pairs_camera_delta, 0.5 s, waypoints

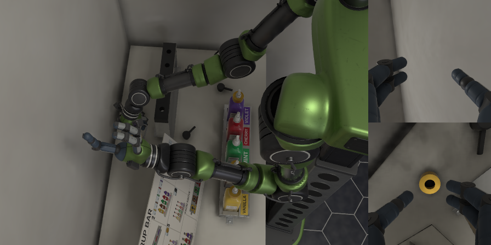R -187 34 1618, 5 38 92, 68 -69 25, 46, tips 0 -32 146, 12 31 146, -12 31 146. L -176 26 932, -48 -37 -79, -88 18 45, 63, tips 0 41 146, 12 -40 147, -12 -40 146. Base. Camera 1548, -1 -41 -91

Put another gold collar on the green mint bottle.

R: position x=+1 y=+15 z=+30 rotation rx=+0.5 ry=+0.0 rz=+0.0 grip=+4 thumb thumb_x=+0 thumb_y=-2 thumb_z=+0 index index_x=+0 index_y=+2 index_z=+0 middle middle_x=+0 middle_y=+2 middle_z=+0 | L: position x=+0 y=+0 z=+0 thumb thumb_x=+0 thumb_y=+0 thumb_z=+0 index index_x=+0 index_y=+0 index_z=+0 middle middle_x=+0 middle_y=+0 middle_z=+0 | base forward=+0 left=+0 turn_left=+0.0
